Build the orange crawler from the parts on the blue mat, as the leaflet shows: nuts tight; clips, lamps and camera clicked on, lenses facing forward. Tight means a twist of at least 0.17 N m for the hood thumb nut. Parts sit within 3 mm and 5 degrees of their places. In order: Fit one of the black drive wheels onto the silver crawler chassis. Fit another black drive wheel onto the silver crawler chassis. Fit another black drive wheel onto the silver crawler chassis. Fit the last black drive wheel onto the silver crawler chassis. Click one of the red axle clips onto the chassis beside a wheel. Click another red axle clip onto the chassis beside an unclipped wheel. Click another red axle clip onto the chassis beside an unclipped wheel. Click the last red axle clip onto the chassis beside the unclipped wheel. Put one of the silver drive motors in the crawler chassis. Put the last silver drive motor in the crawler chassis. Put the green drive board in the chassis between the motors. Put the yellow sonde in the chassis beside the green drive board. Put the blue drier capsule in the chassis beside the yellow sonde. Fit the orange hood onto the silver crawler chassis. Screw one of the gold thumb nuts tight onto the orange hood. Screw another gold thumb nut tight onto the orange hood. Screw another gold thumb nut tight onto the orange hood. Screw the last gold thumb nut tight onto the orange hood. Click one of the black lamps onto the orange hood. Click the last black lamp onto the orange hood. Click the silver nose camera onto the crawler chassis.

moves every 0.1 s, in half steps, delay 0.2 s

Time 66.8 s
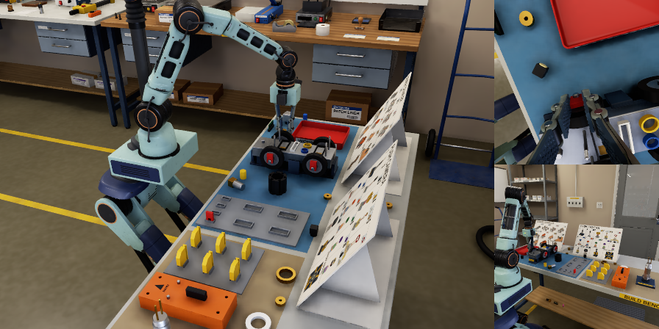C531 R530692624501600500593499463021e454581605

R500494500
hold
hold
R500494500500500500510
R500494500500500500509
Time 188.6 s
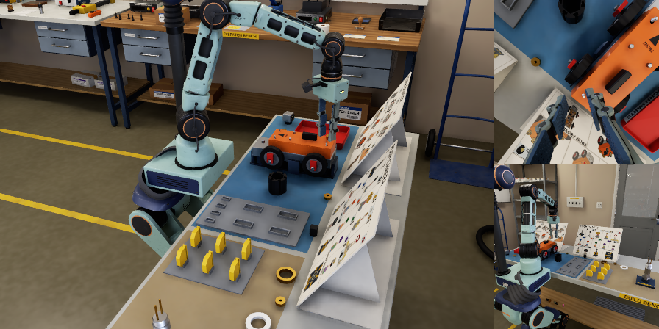C531 R559670573500600500434500575035e476575592

R464520398500440500500
R466522397500442500500
R466522397500442500500
R466522397500440500503
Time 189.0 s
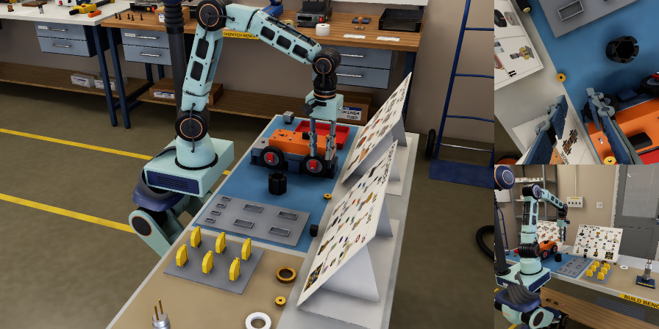C531 R551674550501600501408500540035e476576587

R466520397497442499500
R465520396497442499504
R465522400500442500500
R467522399500442500500
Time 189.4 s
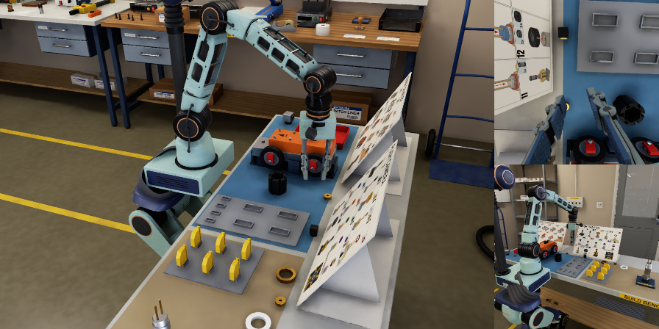C531 R544679528500600501400500496039e480578580

R466520397497442499500
R465520396497440499500
R466522397499440498500
R466522397499442498500
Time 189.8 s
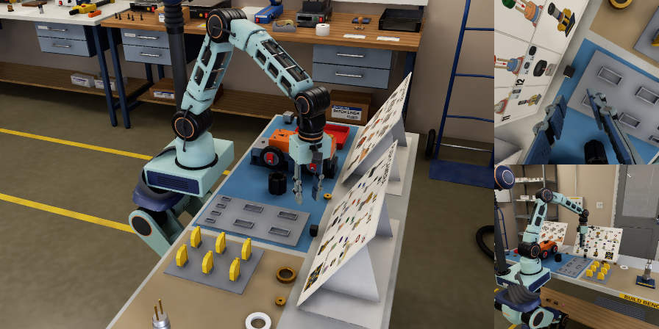C531 R536684505500600501411500454039e485582569

R464522398497442499500
R464522398497442499500
R466522397499442498500
R465524396499442498500
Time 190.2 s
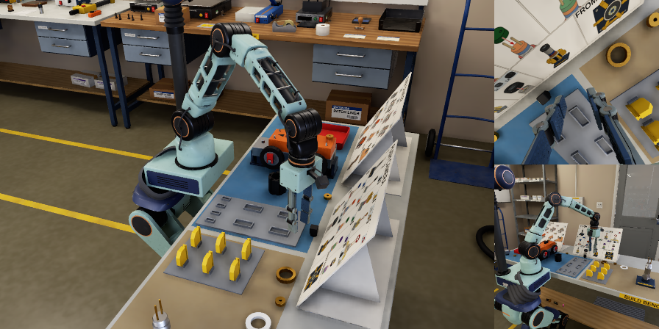C531 R530688486500600501435501424039e487587558

R466526397497444499500
R467528399497444499500
R465528400497444499500
R465528402497446499500
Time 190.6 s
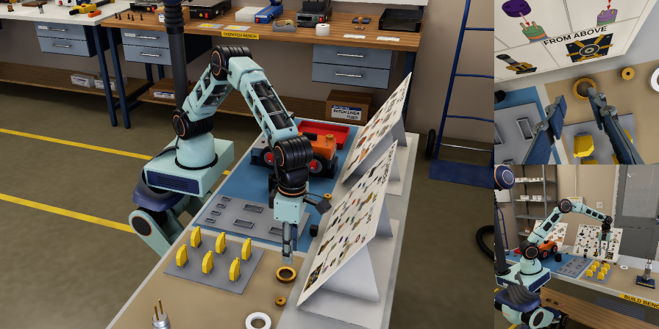C531 R521694460500600501478501402039e487600536

R472524419497454499500
R482518443499466498500
R490508470497482499500
R496502489
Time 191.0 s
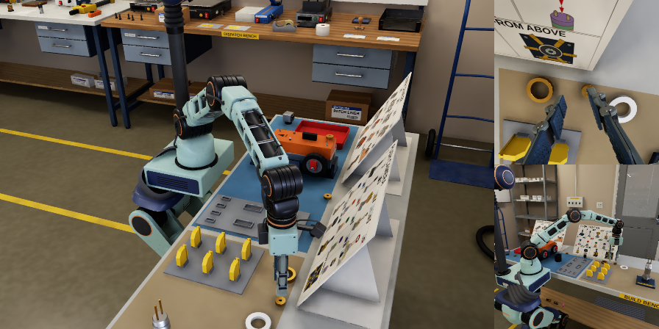C531 R516699444499600501510501400039e484611525

R500498500497500499500
R500500500
R502504499
R505516496
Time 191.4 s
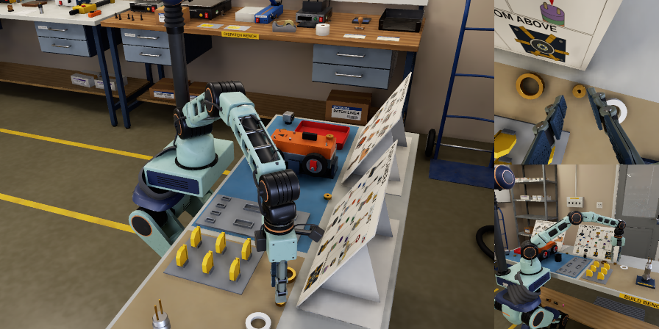C531 R515700442500600500515500401039e483614522

R508532493
R506538493
R503532497
R500518500
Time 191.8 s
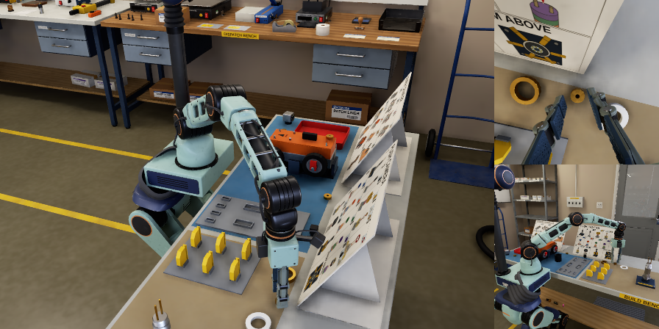C531 R516705440500600500514500401039e484617520

R500506500
R500500500500500500503
R500500500500500500461
hold
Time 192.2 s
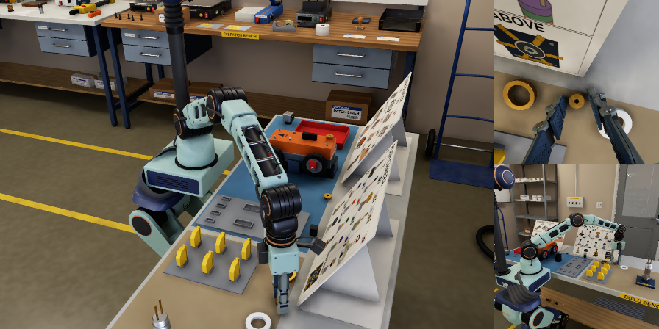C531 R516707440500600500514500401041e484618520

hold
hold
hold
hold
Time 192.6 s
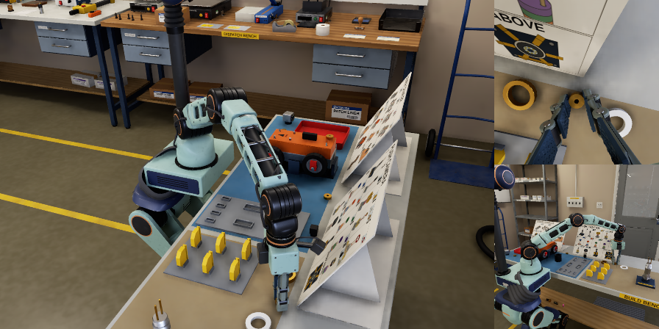C531 R516708440500600500514500401024e484618520

hold
hold
R500466500
R500434500
R498426501
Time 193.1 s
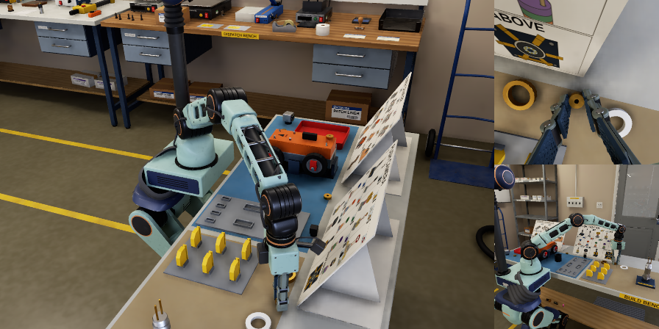C531 R516705440500600500514500401023e484617520

R498442501
R500466500
R500488500
hold
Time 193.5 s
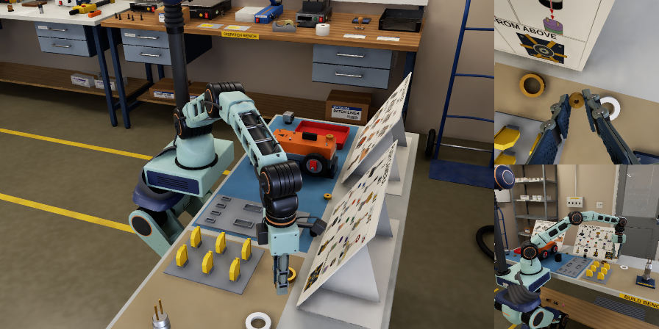C531 R516693440500600500514500401023e483615521

hold
B498500500
B491498500
B479494500
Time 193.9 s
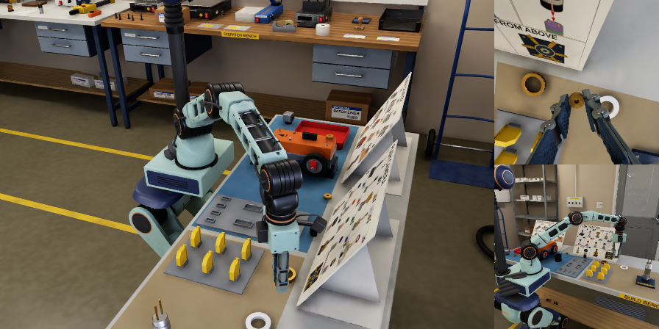C531 R516693440500600500514500401023e483615521

B465490499
B453487499
R498498501499500498500 B446486499
B445486499
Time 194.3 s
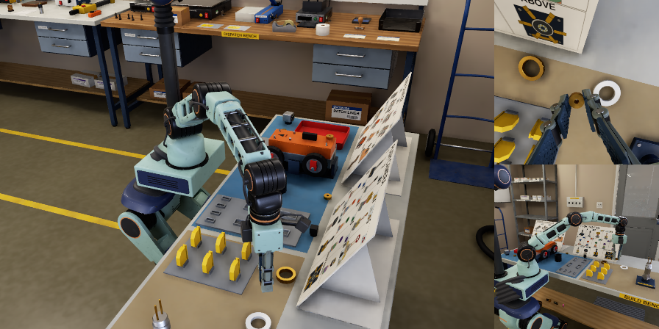C531 R502693442500600500514500401023e469615523

B449486499
B457488500
B470492500
B484496500
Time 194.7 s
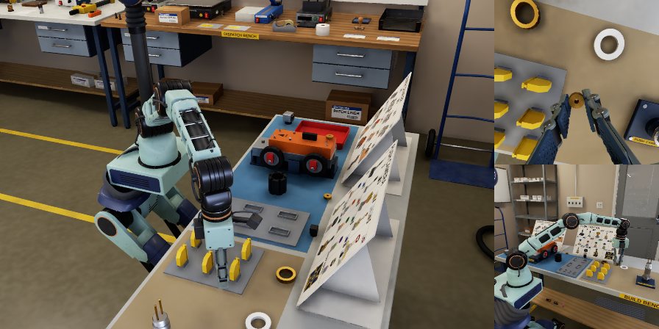C531 R478693444501600500514500401023e445614526

hold
R502502499501500502500
hold
hold
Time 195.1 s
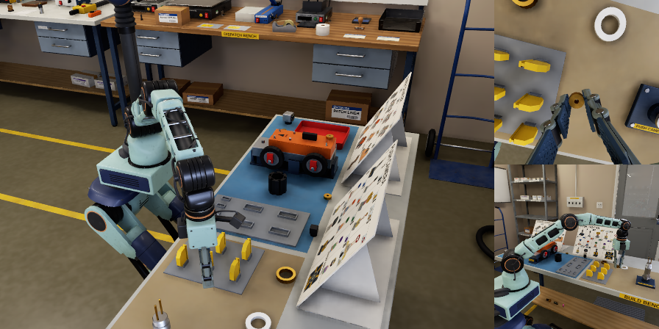C531 R474693445500600500514500401023e441615526

hold
R511492532500482500500
R520484567500464500500
R528476592498452501500
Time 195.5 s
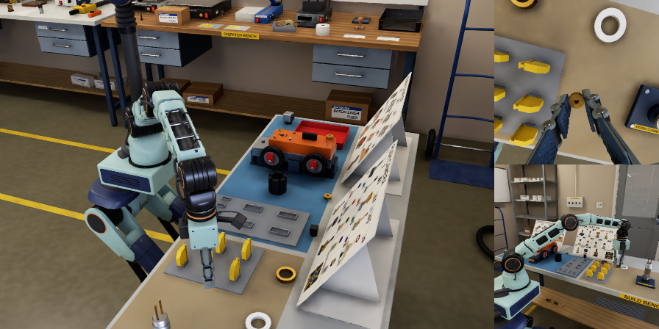C531 R475693447500600501519501402023e441612528

R528480601500444500500
R530482607503442501500
R530484607503442501500
R532486606501442502500
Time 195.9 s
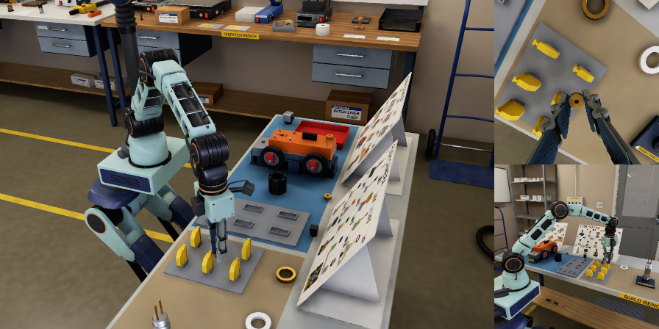C531 R481688468500600499556499417023e439595543

R532486606500442500500
R530486608502442499500
R530486608503442501500
R530486607501442502500
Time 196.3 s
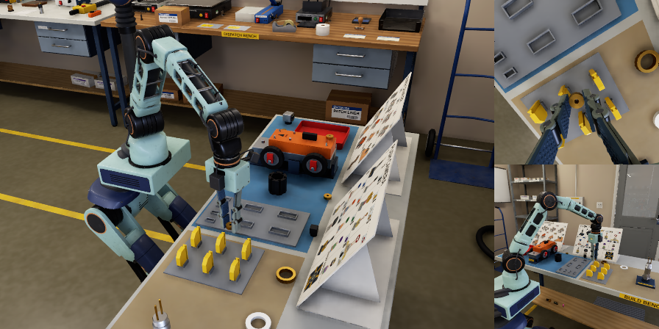C531 R487685492500600499586499449023e435585557

R532486606503442501500
R532486608503442501500
R530486607503442501500
R530486607502442499500
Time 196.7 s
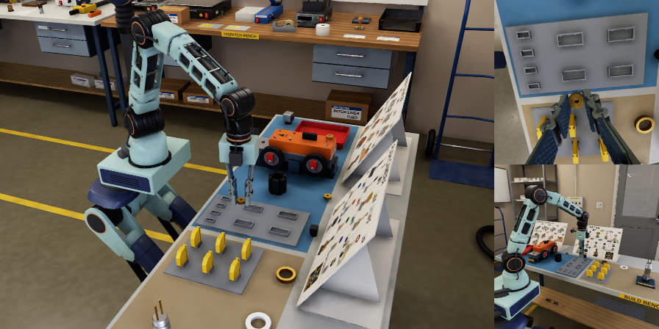C531 R494682515500600499600500491023e432579569

R530486607502442499500
R532486606500442500500
R532486606500442500500
R530488607503442501500
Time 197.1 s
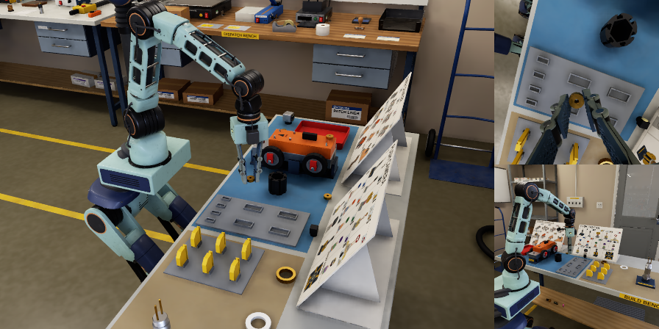C531 R500679539500600499594500534023e428576579

R530486607503440501500
R532486606502442499500
R532486608502442499500
R530486607500442500500
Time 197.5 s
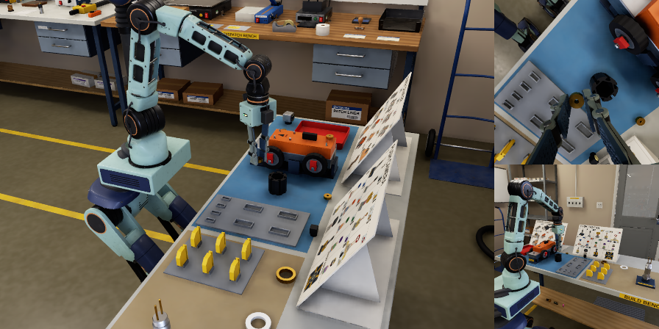C531 R507676562500600499570500572023e427574585

R532486606502442499500
R532488606502442499500
R530492602503444501500
R525500583502454499500
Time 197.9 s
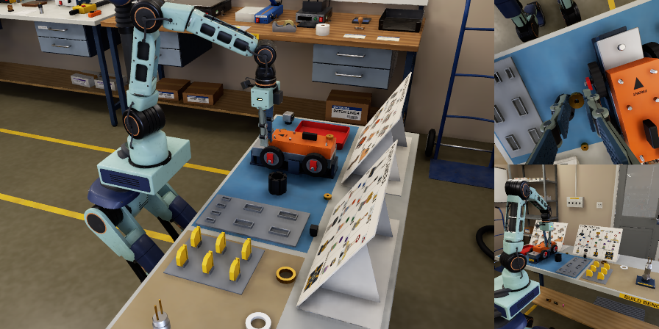C531 R513673585501600499533501595023e429574587

R516508556502468499500
R507508527502484499500
R504502509
R500500500
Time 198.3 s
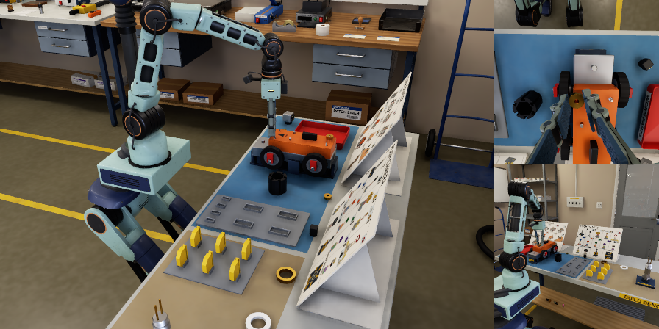C531 R517674599501600500507500600023e433576587

hold
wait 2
R501500497
hold
hold
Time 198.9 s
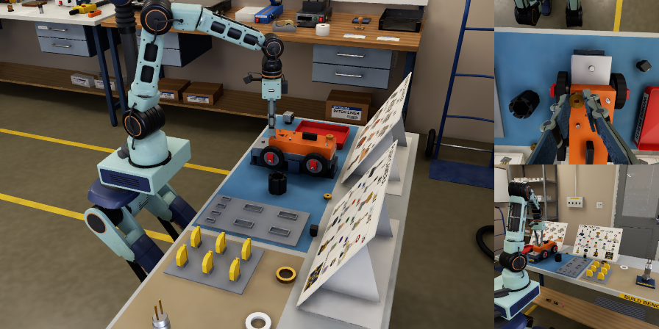C531 R517674599501600500507500600023e433576587

R502500499
hold
R500500500
R503504501
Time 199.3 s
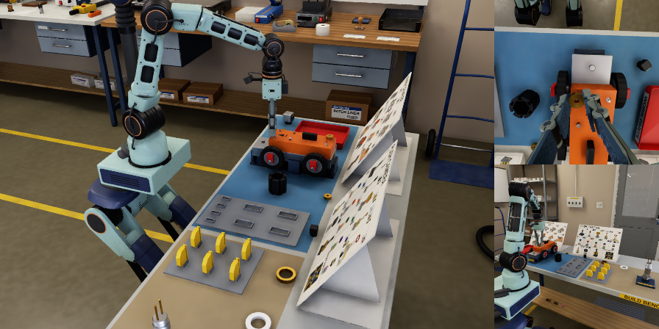C531 R517674599501600500508500600023e434576587

R511510500
R513516499
R506518500
R500514500500526500500
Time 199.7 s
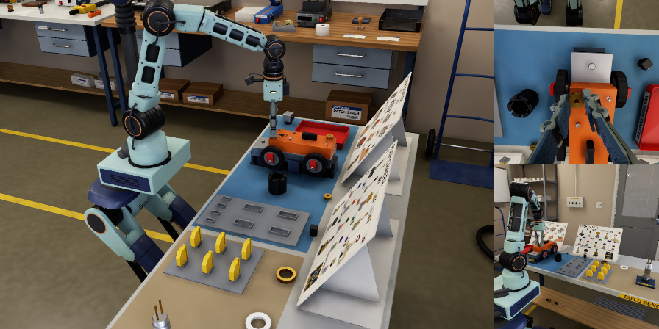C531 R519676599501600500508500600023e436576586

R500508500500572500500
R500504500500604500500
R501504502500614500500
R501504502500616500500
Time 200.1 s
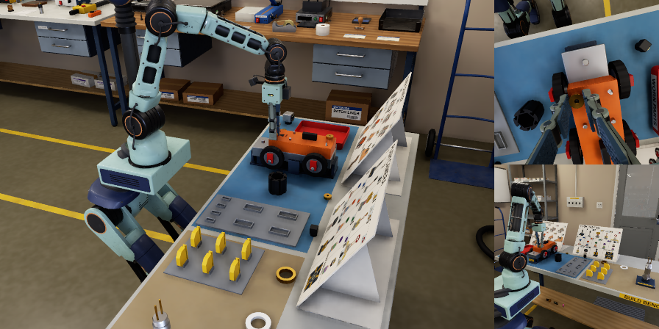C531 R519678598501600500541500591023e437577586

R501504502500616500500
R501504502500614500500
R501504502500616500500
R501504502499616498500
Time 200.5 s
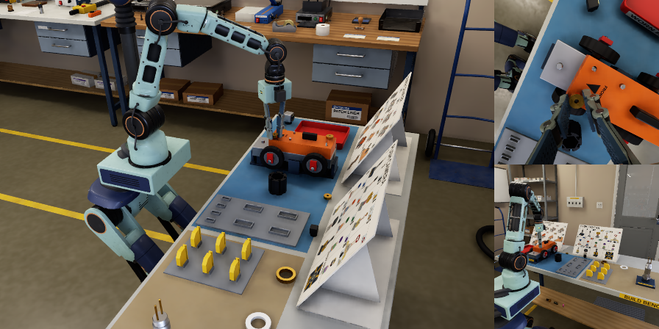C531 R519678598500600500598500518023e437576589

R501504502499616498500
R501504502502614499500
R501504502502614499500
R501504502500616500500
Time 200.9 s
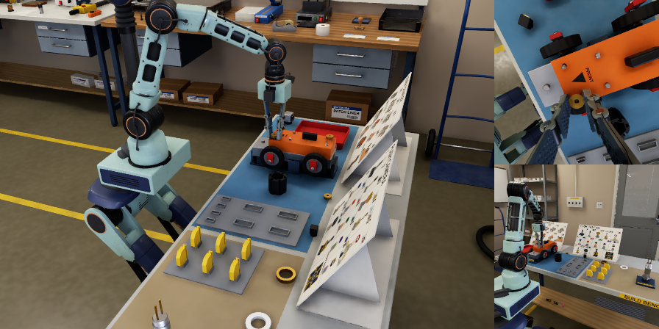C531 R519678598501600500578499437023e437576591

R501504502500616500500
R501504502500616500500
R501504502500616500500
R501504502502614499500
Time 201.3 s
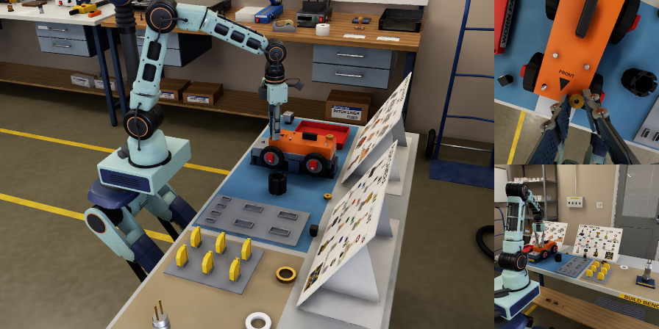C531 R519678598500600500502500400023e437576593

R501504502502616499500
R501504502500616500500
R501504502500616500500
R501504502500614500500
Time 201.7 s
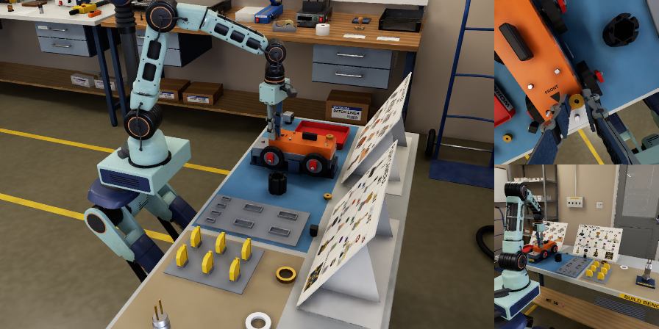C531 R519678598500600500425500434023e437576594

R501504502500616500500
R501504502500616500500
R501504502500616500500
R501504502500616500500
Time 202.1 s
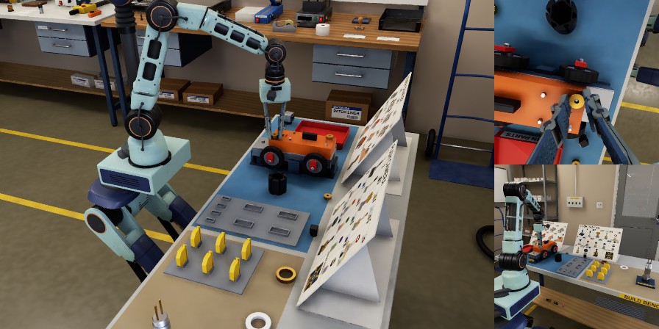C531 R519678598500600500401500513023e437576596

R501504502500616500500
R501504502500616500500
R501504502500616500500
R501504502500592500500
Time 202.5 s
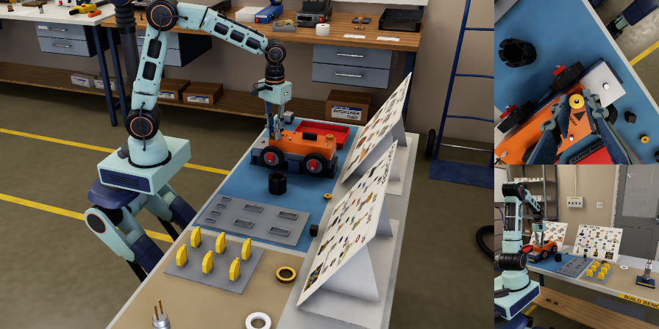C531 R519678598500600500445500584023e437576597

R501504502500544500500
hold
hold
R501504502500500500510
